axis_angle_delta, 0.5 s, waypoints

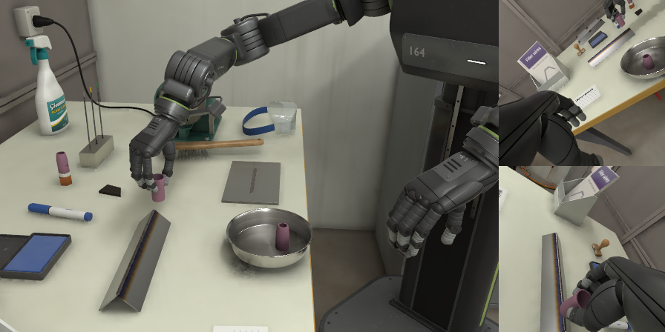R 614 -242 104, 1 0 -100, 99 16 1, 15, tips 13 24 104, 18 51 106, 3 52 105, -10 45 102, -23 47 92. L 488 192 161, 0 0 -100, -85 53 0, 49, tips 13 -8 105, 18 -70 105, 3 -70 105, -10 -71 102, -23 -73 92. Camera 955 409 479, -59 -69 -43, -76 65 1

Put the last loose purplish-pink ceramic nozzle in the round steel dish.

right position: -9.5 13.4 -0.7; rotation: 0.02 0.03 1.00 17.0; gripper: 0.0; thumb: 0.2 1.5 -0.4; index: -0.1 -1.0 -0.3; middle: 0.0 -0.5 -0.2; little: 0.0 0.0 0.0
left position: 0.0 0.0 0.0; gripper: 4.9; thumb: 0.0 0.1 0.0; index: 0.0 -0.1 0.0; ring: 0.0 0.0 0.0; little: 0.0 0.0 0.0
